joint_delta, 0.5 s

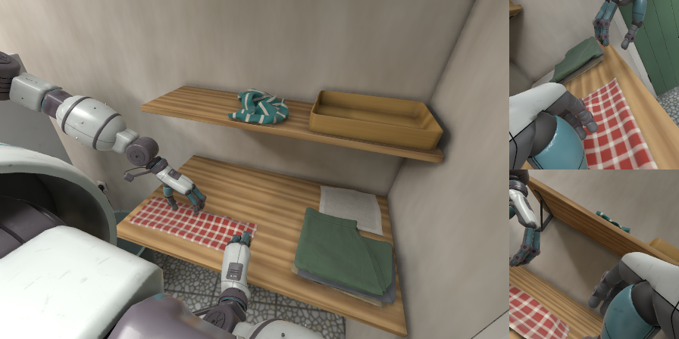R joints 16 82 -61 138 -69 -61 120, 429 -281 890, 70 12 -71, 70 11 71, 43, tips 21 26 153, 30 90 155, 6 90 154. L joints 115 37 -126 114 89 -18 -13, 560 -9 873, 3 -6 -100, -12 99 -7, 68, tips 21 -14 153, 30 -102 155, 5 -102 155. Torso joints 501. Base. Camera 24 -452 1504, 78 26 -57, 33 -94 2

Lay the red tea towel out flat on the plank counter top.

R500500500500499501501501t500500500i500499499m500499500 L474464541447627427346501t500500500i500500500m500500500 B500500500
